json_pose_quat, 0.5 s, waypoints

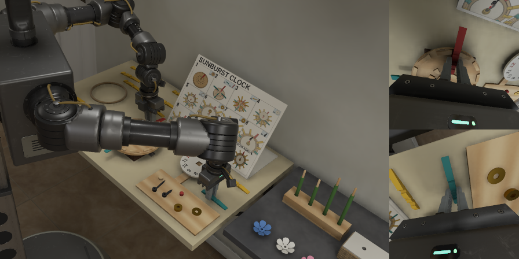R 538 -265 14, 0 0 -100, -94 -34 0, 13. L 470 108 56, 4 -11 -99, 35 -93 12, 13. Base. Camera -76 -1122 1138, 40 66 -63, 89 -44 10
{"right": {"position": [0.538, -0.265, 0.014], "rotation": [0.002, -0.817, 0.577, 0.001], "gripper": 0.013}, "left": {"position": [0.470, 0.108, 0.056], "rotation": [0.059, 0.982, 0.178, 0.011], "gripper": 0.013}, "base": [0.000, 0.000, 0.000]}

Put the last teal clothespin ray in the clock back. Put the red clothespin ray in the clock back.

{"right": {"gripper": 0.007}, "left": {"position": [0.469, 0.109, 0.052], "rotation": [0.024, 0.984, 0.179, 0.000], "gripper": 0.007}}
